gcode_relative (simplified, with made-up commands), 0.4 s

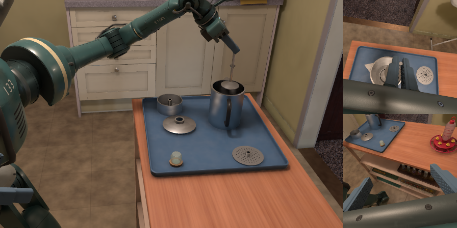R 306 -128 312, 37 76 -53, 92 -39 7, 110. L 447 636 286, 62 33 -72, 48 -88 1, 6. Camera 709 -419 705, -34 78 -53, 91 42 4

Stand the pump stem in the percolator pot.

T2 G91 G1 X-8.0 Y15.3 Z-57.1 A0.0 B0.0 C0.0 S0.0
